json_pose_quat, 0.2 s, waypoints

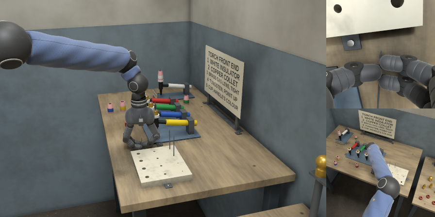R 987 -81 1, 0 0 -100, -98 19 0, 0, tips 0 -10 158, 15 8 159, -15 8 159. Base. Camera 796 -1180 611, 23 90 -37, 97 -26 -2
{"arm": {"position": [0.987, -0.081, 0.001], "rotation": [0.000, 0.637, -0.771, 0.001], "gripper": 0.000, "thumb": [0.000, -0.010, 0.158], "index": [0.015, 0.008, 0.159], "middle": [-0.015, 0.008, 0.159]}, "base": [0.000, 0.000, 0.000]}

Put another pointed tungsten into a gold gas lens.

{"arm": {"position": [0.987, -0.081, 0.008], "thumb": [0.000, -0.008, 0.156], "index": [0.015, 0.006, 0.159], "middle": [-0.015, 0.007, 0.159]}}
